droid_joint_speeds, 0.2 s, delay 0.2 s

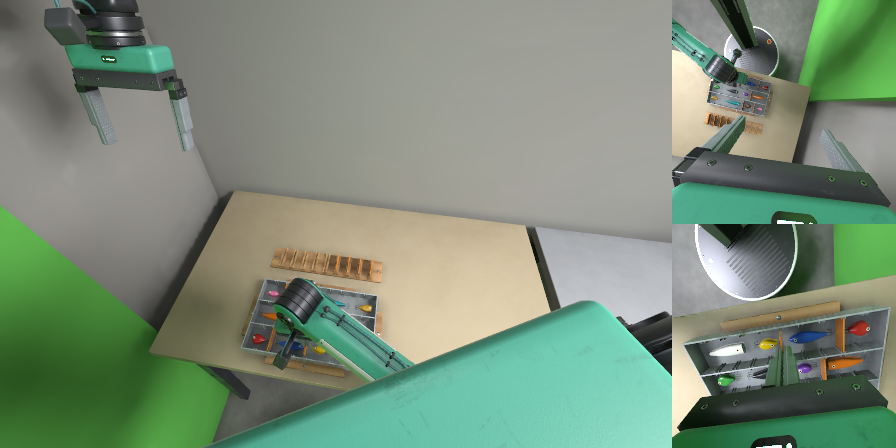R joints 2 4 -38 108 5 -107 67, 384 -38 904, -1 0 -100, 48 88 0, 1. L joints 132 15 -131 83 140 -89 22, 583 116 1380, -24 14 -96, 41 91 2, 110. Torso joints 862. Base. Head -19 50. Camera 128 -24 1648, 60 -21 -77, -32 -95 0

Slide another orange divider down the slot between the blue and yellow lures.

[0.00, 0.00, 0.00, -0.01, -0.01, 0.01, 0.00, 1.00, 0.00, 0.00, 0.00, 0.00, 0.00, 0.00, 0.00, 0.00, 0.000, 0.000, 0.000, 0.00, 0.00, 0.00]
